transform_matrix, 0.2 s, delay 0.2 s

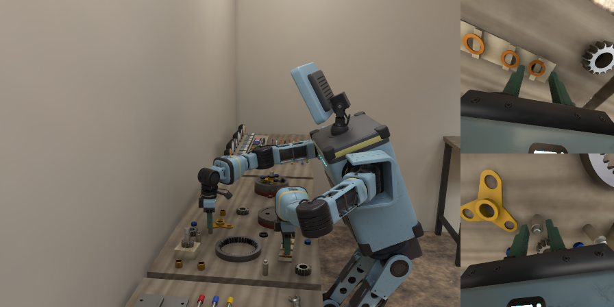R 616 -26 45, 0 -1 -100, -4 100 -1, 32. L 315 200 42, -1 -1 -100, -3 100 -1, 45. Base. Camera 499 1764 831, 2 -97 -26, -100 -1 -1
right matrix: -0.999 -0.039 -0.002 0.616 -0.039 0.999 -0.005 -0.026 0.002 -0.005 -1.000 0.045; gripper: 0.032
left matrix: -1.000 -0.027 -0.010 0.315 -0.027 1.000 -0.009 0.200 0.010 -0.009 -1.000 0.042; gripper: 0.045
base: 0.000 0.000 0.000

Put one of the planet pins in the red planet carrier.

right matrix: -0.999 -0.039 -0.002 0.616 -0.039 0.999 -0.007 -0.026 0.003 -0.007 -1.000 0.041
